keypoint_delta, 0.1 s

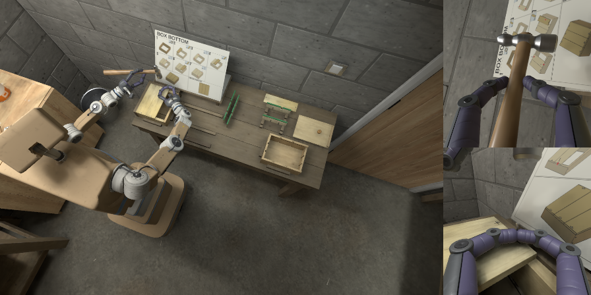R -360 1304 811, -56 3 83, 83 0 56, 0, tips 0 -6 130, 0 6 130. L -446 1174 821, 77 -19 61, 23 97 1, 15, tips 0 15 145, 0 -17 147. Base. Camera 1385, -1 95 31, 100 1 0

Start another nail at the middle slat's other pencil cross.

R500500500t500503499i500494496 L498471507494471501498501501t500475486i500539476 B500500500
